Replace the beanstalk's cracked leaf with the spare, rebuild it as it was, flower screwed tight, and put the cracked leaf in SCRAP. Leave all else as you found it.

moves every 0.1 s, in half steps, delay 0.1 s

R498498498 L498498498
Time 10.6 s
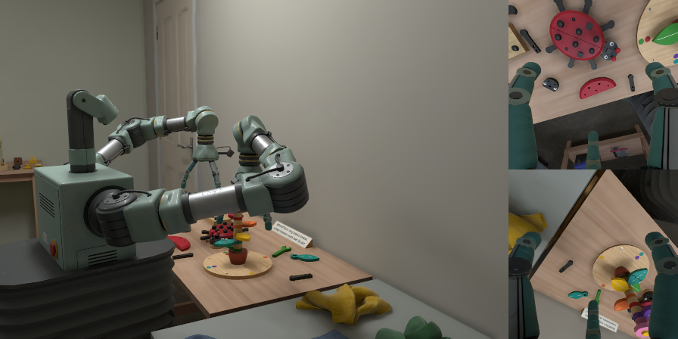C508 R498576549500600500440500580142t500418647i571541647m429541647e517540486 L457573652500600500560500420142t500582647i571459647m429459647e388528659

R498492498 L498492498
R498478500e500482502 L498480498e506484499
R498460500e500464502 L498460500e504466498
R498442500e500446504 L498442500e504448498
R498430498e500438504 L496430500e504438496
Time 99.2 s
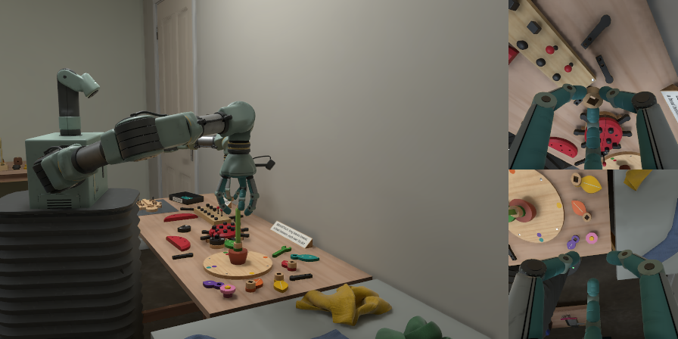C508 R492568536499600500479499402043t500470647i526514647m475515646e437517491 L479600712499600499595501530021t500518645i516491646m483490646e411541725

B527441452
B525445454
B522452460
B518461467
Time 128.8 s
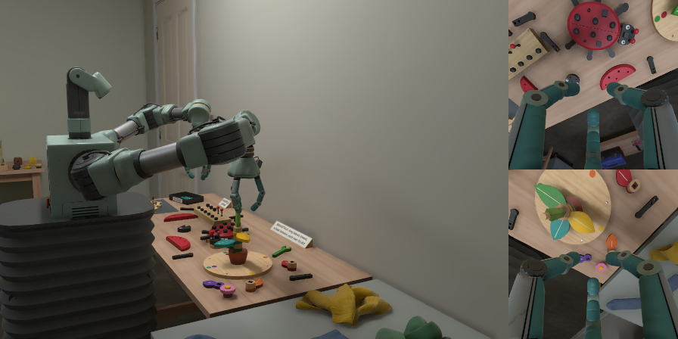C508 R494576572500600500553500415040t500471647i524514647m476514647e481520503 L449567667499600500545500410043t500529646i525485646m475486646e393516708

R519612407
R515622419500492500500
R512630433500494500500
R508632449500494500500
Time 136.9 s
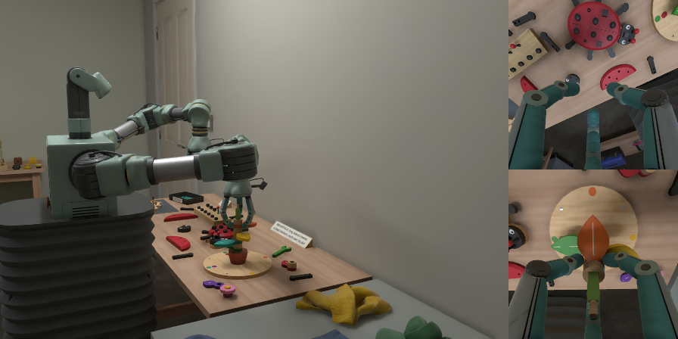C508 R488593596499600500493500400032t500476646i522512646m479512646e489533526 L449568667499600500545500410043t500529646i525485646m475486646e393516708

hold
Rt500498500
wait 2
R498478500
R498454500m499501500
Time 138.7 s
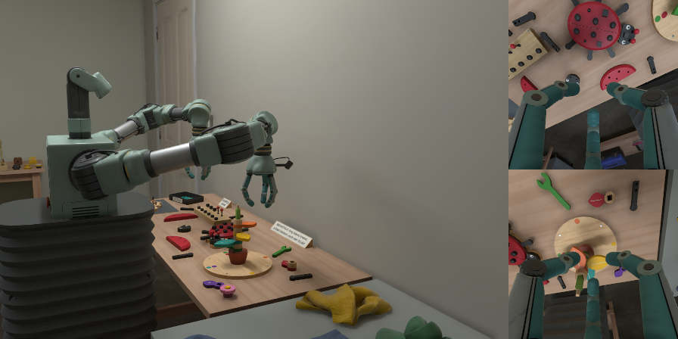C508 R508577593499600500471500404041t500471647i524514647m475514647e487522525 L450568667499600500545500410043t500529646i525485646m475486646e393516708

R589612482498530498500
R578620483500532498500
R564626487500532498500
R549628489500530498500
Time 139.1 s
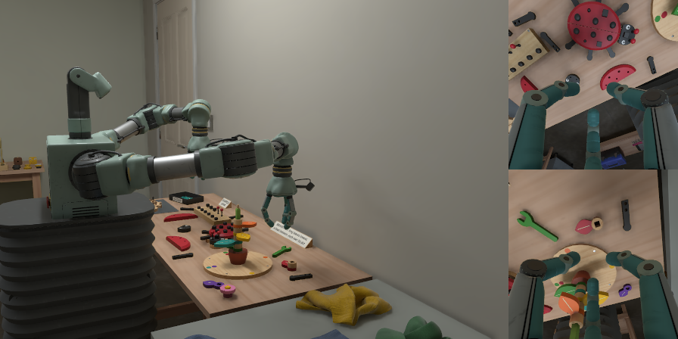C508 R523593590499600500455499410041t500471647i524514647m475514647e489533528 L449568667499600500545500410043t500529646i525485646m475486646e393516708

R533616492500528498500
R519596494500526498500
R508562497
R500532498
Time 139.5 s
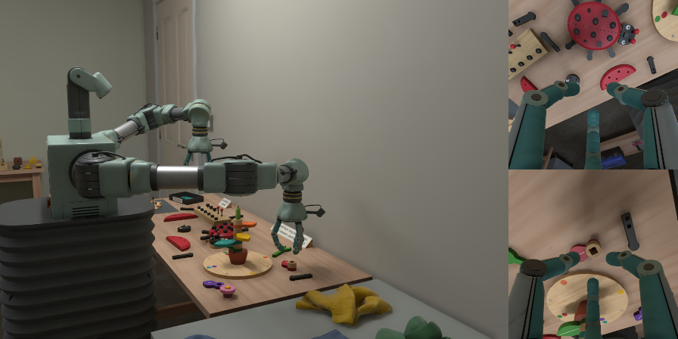C508 R530612589499600500442499419041t500471647i524514647m475514647e490545531 L450568667499600500545500410043t500529646i525485646m475486646e392516708

R498510500500504500500
hold
hold
hold
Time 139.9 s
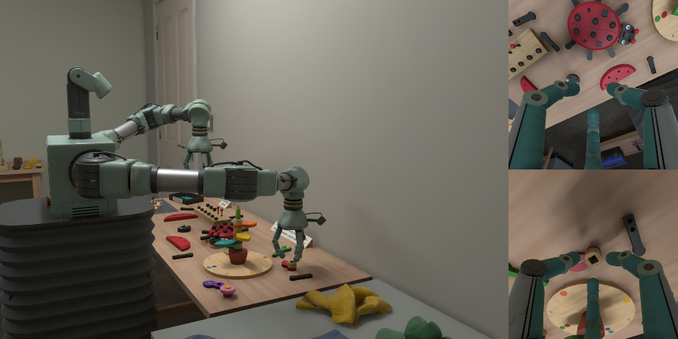C508 R531616589500600500438500421041t500471647i524514647m475514647e490547532 L449567667499600500545500410043t500529646i525485646m475486646e392516708

R498516498
R498532496
R498544496
R498546498
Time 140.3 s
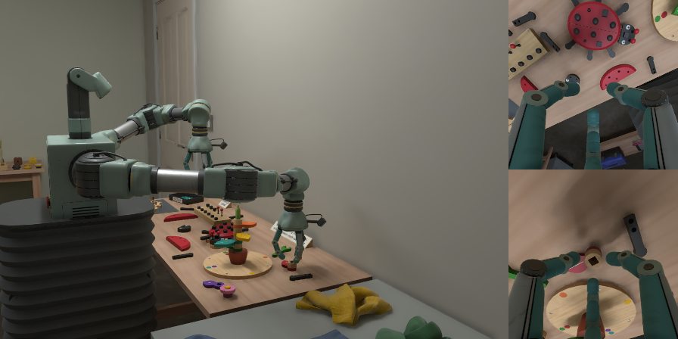C508 R531618589499600500438499421041t500471647i524514647m475514647e490549532 L449568667499600500545500410043t500529646i525485646m475486646e392516708

R498536500
R498526500
R498512500
hold
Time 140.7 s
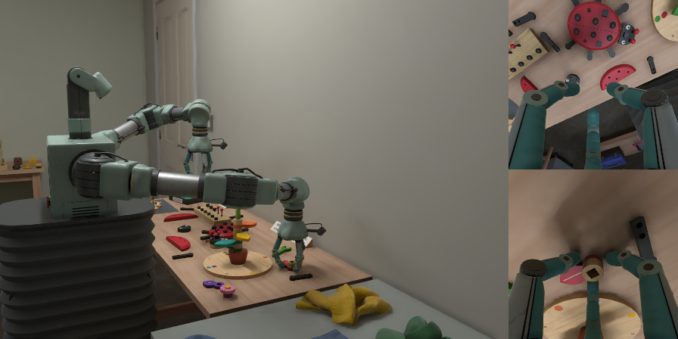C508 R531625589499600500438499421041t500471647i524514647m475514647e490553533 L450568667499600500545500410043t500529646i525485646m475486646e393516708

R496502498i501500500
Rt500504500i497497500m504498500
Rt500505500i496497500m509495500
Rt500505500m506497500
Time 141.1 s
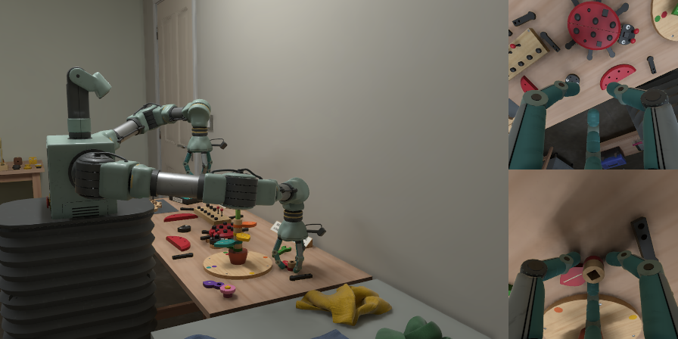C508 R531625589500600500438500421036t500474647i523513647m477513647e490553533 L449567667499600500545500410043t500529646i525485646m475486646e393516708

Rt500505500i496498500m505498500
Rt500505500i496498500m504498500
R498502496500500500500t500505500i496498500
Rt500503498i496498498m504497498
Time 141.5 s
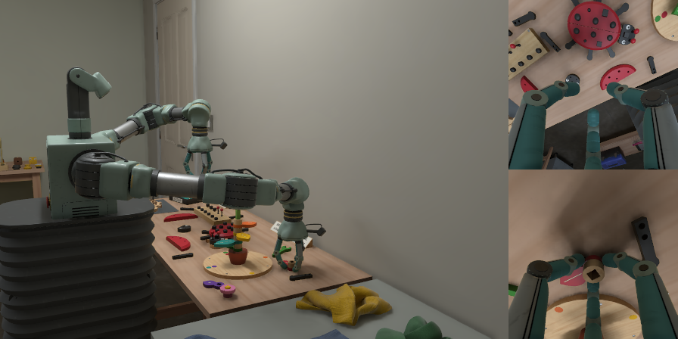C508 R531625589500600500438500421028t500478647i520511647m482511647e490553533 L449568668499600500545500410043t500529646i525485646m475486646e393516708

Rt500509496i488493494m512493494
hold
R496502498t500511495i487492493m514492492
Rt500513494i484490491m517490490
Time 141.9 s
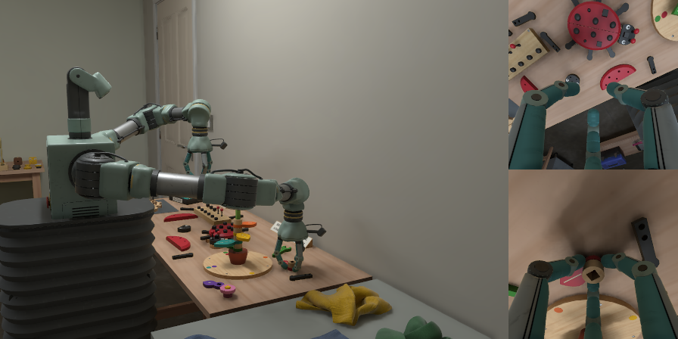C508 R531625589500600500439500421024t500479646i518510646m483510646e490553533 L449568667499600500545500410043t500529646i525485646m475486646e393516708

Rt500514494i483490491m517490490
Rt500514493i482490490m518490490
Rt500515493i481490490m518489490
hold
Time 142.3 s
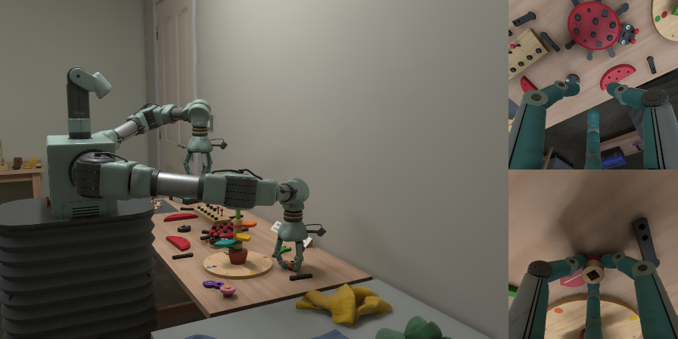C508 R531626589500600500439500421023t500480646i518510646m484510645e490553532 L449568667499600500545500410043t500529646i525485646m475486646e393516708

Ri481489489m518488489
R496496498
R496476498
R494448497500498500500
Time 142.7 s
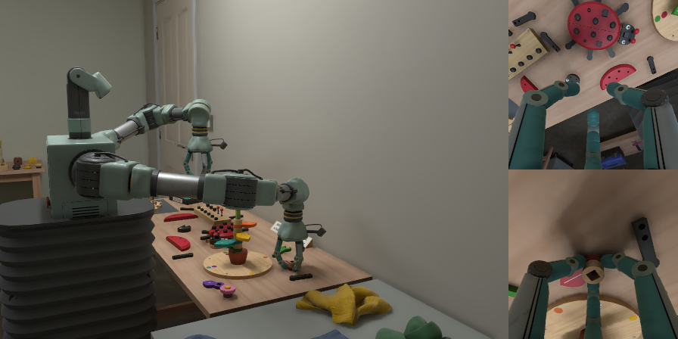C508 R531625589500600500439500421023t500480646i518510645m484510645e490553532 L449568667499600500545500410043t500529646i525485646m475486646e393516708

R486408500
R473378503500496500500
R457364505500496500500
R445360508500496500500
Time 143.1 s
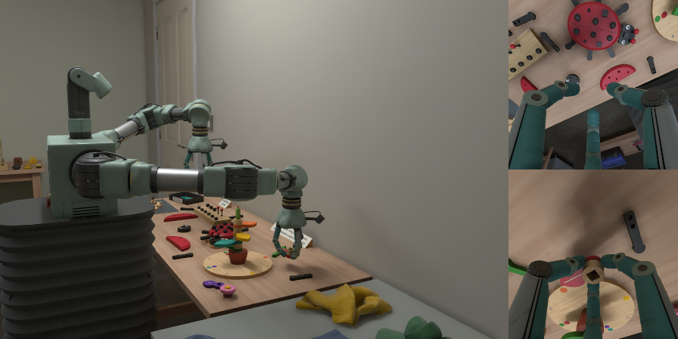C508 R528610589500600500440500420023t500480646i518510645m484510645e490543529 L449567667499600500545500410043t500529646i525485646m475486646e392516708

R431364508500496502500
R420370511500494502500e492430485
R410376512e491436489
R402382515500494500500
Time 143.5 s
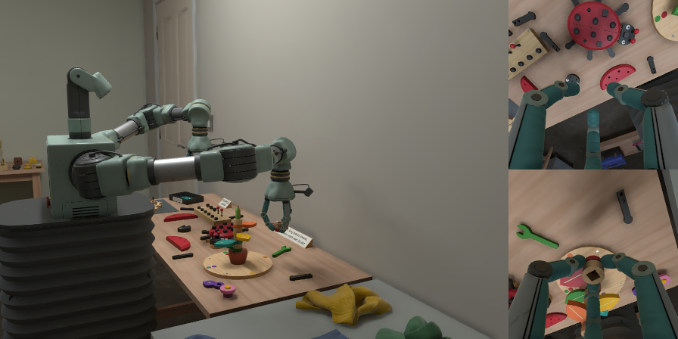C508 R517590591500600500442500419023t500480646i518510645m484510645e489531526 L449568667499600500545500410043t500529646i525485646m475486646e392516708

R394388516
R387398517500496500500
R383414519500496502500
R385436519498496502500
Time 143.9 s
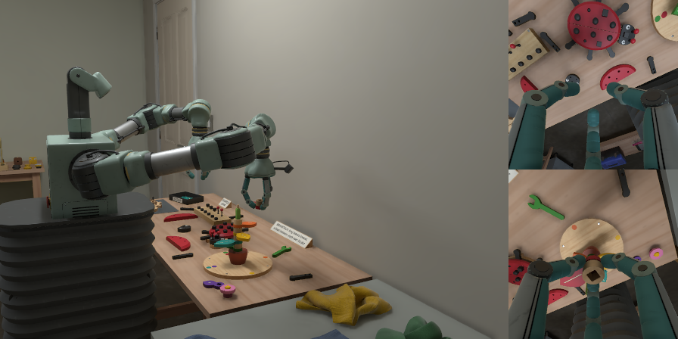C508 R501574594500600501444501417023t500480646i518510645m484510645e487522524 L449568667499600500545500410043t500529646i525485646m475486646e393516708

R406472516500494502500
R432504510
R461518504
hold
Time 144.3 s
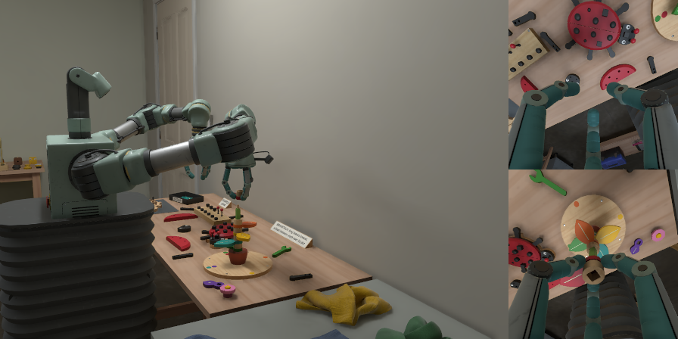C508 R488571596500600500446500416023t500480646i518510645m484510645e487521526 L449568668499600500545500410043t500529646i525485646m475486646e393516708

hold
hold
hold
R498504498500504500500
R498512498500506500500
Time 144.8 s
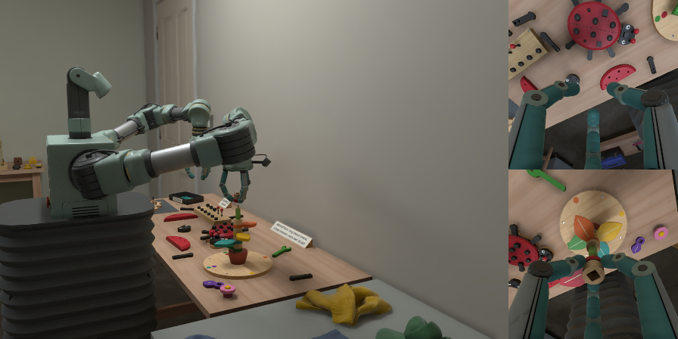C508 R488573596499600500446500416023t500480646i518510645m484510645e487522526 L449568667499600500545500410043t500529646i525485646m475486646e393516708

R498522498500506500500
R498530500
R498534500
R498536500
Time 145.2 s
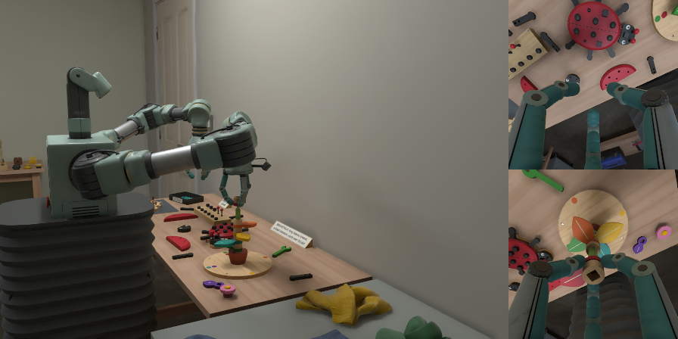C508 R488577596499600500443500418023t500480646i518510645m484510645e488525526 L449568667499600500545500410043t500529646i525485646m475486646e393516708

R498536498
R498534498
R498532498
R498528498
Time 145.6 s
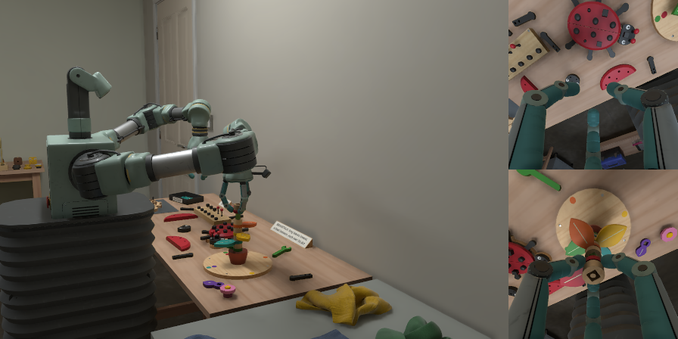C508 R488583596499600500443500418023t500480646i518510645m484510645e488528525 L449568667499600500545500410043t500529646i525485646m475486646e393516708

R498522500
R498518498t500512495i486491493m514490493
R498512498t500504498i495497498m505497498
Rt500499500i501500500m499500500
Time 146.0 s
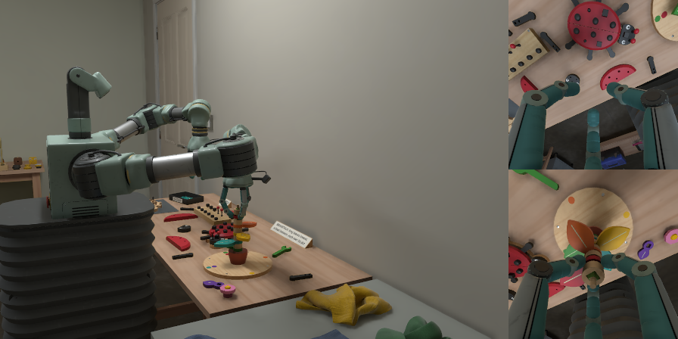C508 R488586596499600500443500418024t500480646i518510645m483509646e489530525 L449568667499600500545500410043t500529646i525485646m475486646e393516708

Rt500498500i502501500m499501500
Rt500497500i503502500m498502500
Rt500496500i503502500m497502500
Rt500493500i506503500m493504500
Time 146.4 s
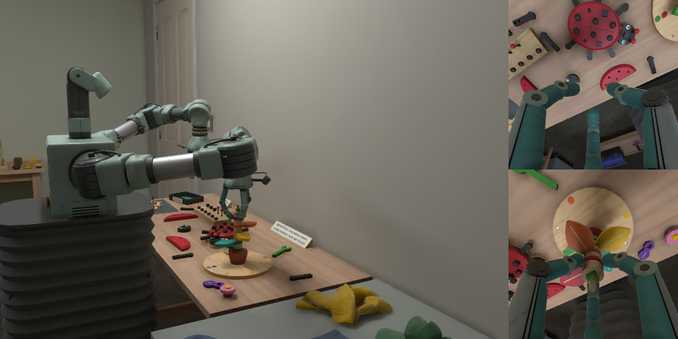C508 R488587596499600500443500418030t500476646i520512646m481511646e489531525 L449568667499600500545500410043t500529646i525485646m475486646e393516708

hold
hold
hold
Ri501501501
hold
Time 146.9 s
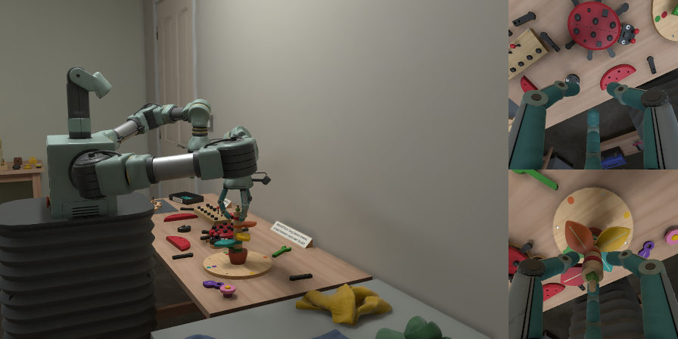C508 R488587596499600500443500418043t500470646i526515647m475515646e489531525 L449568667499600500545500410043t500529646i525485646m475486646e393516708

Rm499500500
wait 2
R496476500
R496452500
R496426498500496500500
R495412491500490500500t500499500
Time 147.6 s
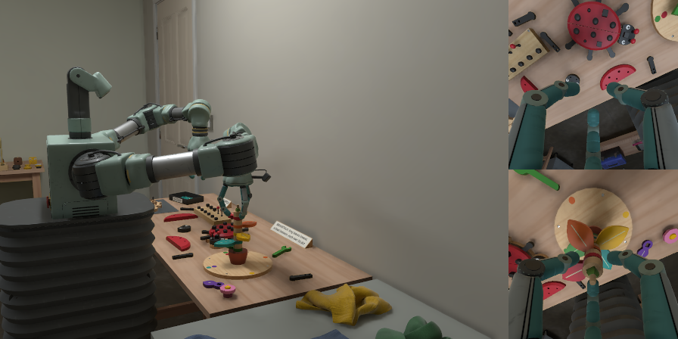C508 R488581596499600500444500417044t500470646i526515647m474515646e488528525 L450568667499600500545500410043t500529646i525485646m475486646e393516708

R491414471500480500500t500503499i495497498m504498499
R482428444500470500500t500501501i499499500m501500501
R474464411500462500500t500502500i496498499m504498499
R469504386500458500500t500505499i493496498m507496498
